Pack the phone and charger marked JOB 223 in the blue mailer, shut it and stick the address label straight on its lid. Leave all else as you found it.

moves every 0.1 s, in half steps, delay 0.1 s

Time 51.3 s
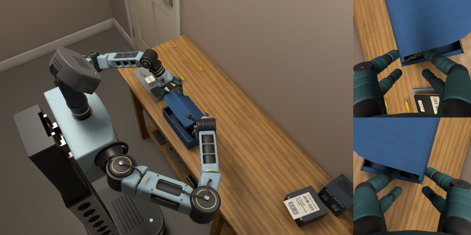C555 R522783432504582557557451567038t519474631i519528631m481525631r481474631e513730325 L493783481553582478416549480038t519526631i519472631m481474631r481526631e391757511

R488528489508490473500i500496499 L485528494519510482500i500504499
R492522491503488480500 L488522499518510489500t500506499i500498499m500494500r500506500
R498512493496486485500i500497500m500499500 L490512507510508497500t500520499i500484500m500482500r500518500
R501502496493486490500t500504499i500493499m500494499r500506499 L491502518500502503500t500531497i500473499m500475500r500525500
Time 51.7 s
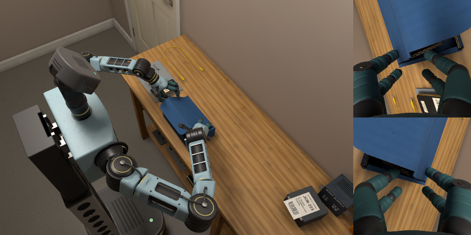C555 R520788430514577562543439566039t518473631i519528631m481525631r481474631e511733320 L490788480562577484422562491039t519527631i519472631m481474631r481526631e383757511

R504496498489486492500t501508498i500488497m500489497r500511497 L490494533490498513500t500531497i500476500
R504496498486486492500t501509498i500485496m500487496r500513497e510482513 L490486540484494521500t500514499i500487500
R501496498489488494500t500506499i500488497m500492498r500507498 L493476530487492520500t500499501
R500498497t500503500i500491498m500497500r500502500 L494464511493490520500t500492502i500501500m500498500r500502500
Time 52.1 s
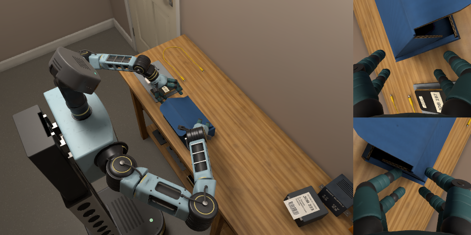C555 R521788429514580558531441574029t519479629i519524630m481515628r481484628e512730322 L488788486556581481417555488094t519559629i519448631m481450631r481550631e383754512

Rt500500501i500495500m500502502r500497502 L496448495500486523500i500501500
Rt500499501i500497500m500505502r500496502 L498438486502482527500
Rt500498501i500498501m500505502r500495502 L504440475503480530500
Ri500499500m500505501r500496501 L508448463503480530500
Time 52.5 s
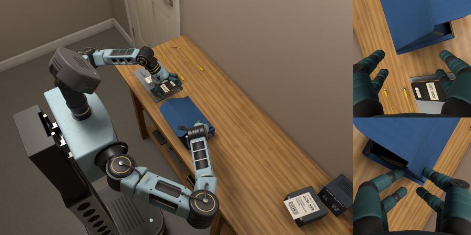C555 R521788429513581557530442576028t518480630i519523630m481516629r481483629e512730322 L487780486547587484412544481087t519551631i519449631m481449631r481551631e390753513

Rt500498500r500496501 L511462446504480531500
Ri500499500 L516474429504480531500
Ri500499500m500502500 L519482419504480531500e611482469
Rt500496501i500503501m500506501r500495501 L521488416503480530500e606464470
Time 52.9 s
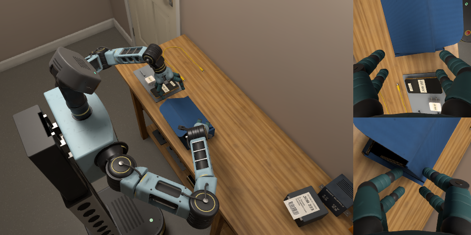C555 R521788429513581557530442576031t518477630i519524631m481520630r481478631e512730322 L489773476529595491408525468086t519551631i519449631m481449631r481551631e413751509

L523498417503480530500e599450469
Ri500503500r500496500 L525510421503480530500e589450465
Rt500499500 L530526427503480530500e583456457
L532538434501480528500e573462453
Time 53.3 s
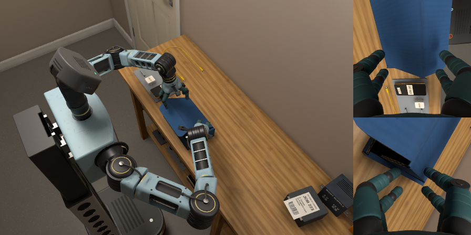C555 R521788429513581557530442576037t518474631i519527631m481525631r481475631e512730322 L493773462513599496410510458086t519551631i519449631m481449631r481551631e427744505

L529538449501484521500e560466458
Ri500499500 L521530463501488516500e541480466
Ri500498500 L510516480
hold
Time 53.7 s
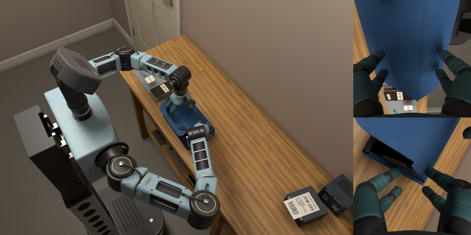C555 R521788429513581557530442576038t518474631i519528631m481526631r481474631e512730322 L498779452497600498414496449086t519551631i519449631m481449631r481551631e438738497

hold
Ri500497500
L497500500
Ri500497500 L497502500
